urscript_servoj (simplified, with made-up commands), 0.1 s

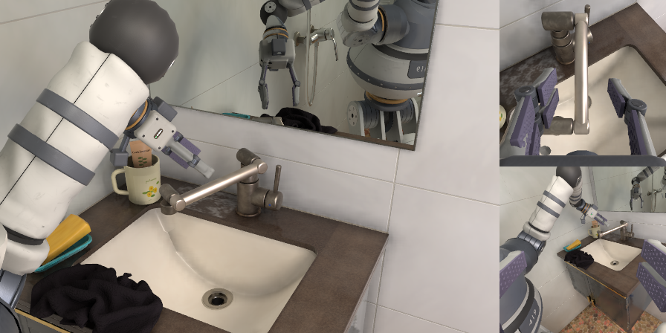R joints 144 75 75 123 3 -49 121, 291 -86 1126, -10 99 -7, 97 8 -21, 120. L joints 155 11 -79 109 95 -69 -111, 344 582 944, 66 16 -73, 24 -97 0, 60. Torso joints 399. Camera 176 -236 1353, 28 85 -45, 95 -31 0
right: servoj([2.5057, 1.3086, 1.3115, 2.1501, 0.0478, -0.8561, 2.1037])
right: rq_move(0)
left: servoj([2.7074, 0.1942, -1.3723, 1.9094, 1.6546, -1.2055, -1.9395])
left: rq_move(128)
set_torso([0.399])

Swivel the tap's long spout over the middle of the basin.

right: servoj([2.5041, 1.3082, 1.3110, 2.1491, 0.0486, -0.8572, 2.1014])
left: servoj([2.6882, 0.2353, -1.3144, 1.9294, 1.7502, -1.1663, -2.0207])
